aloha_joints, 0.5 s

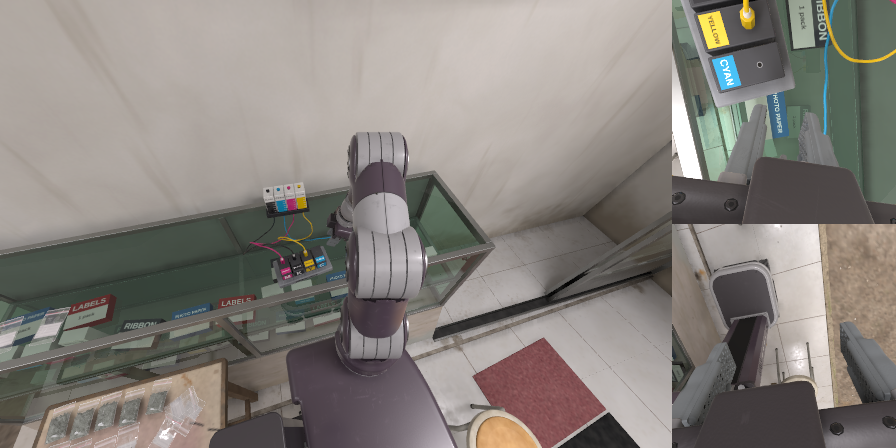R joints 29 -1 -2 135 0 48 -29, 275 -306 281, 0 0 -100, 0 -100 0, 94. L joints 74 12 50 93 -50 28 135, 85 555 100, -31 20 -93, 31 94 9, 31. Torso joints 917. Base. Head 74 51. Camera -39 75 787, 17 60 -78, 96 -28 0
[1.285, 0.213, 0.868, 1.629, -0.875, 0.481, 2.349, 0.33, 0.505, -0.021, -0.038, 2.364, 0.001, 0.838, -0.505, 1.00, 0.917, 0.000, 0.000, 0.000, 1.291, 0.890]

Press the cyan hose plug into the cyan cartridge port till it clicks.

[1.366, 0.440, 0.538, 1.678, 0.024, 0.385, 1.532, 0.33, 0.504, -0.021, -0.038, 2.364, 0.000, 0.838, -0.504, 1.00, 0.917, 0.000, 0.000, 0.000, 1.291, 0.890]
